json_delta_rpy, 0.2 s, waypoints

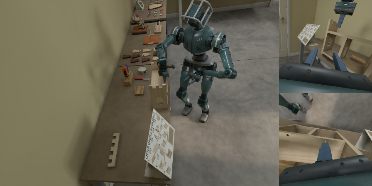R 595 -43 273, 0 0 -100, 60 80 1, 0. L 405 80 153, 97 -25 6, -25 -97 0, 50. Base. Camera 1662 695 1386, -52 -52 -68, -58 80 -17

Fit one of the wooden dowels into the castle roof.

{"right": {"position": {"x": 0.0, "y": 0.0, "z": -0.6}}}
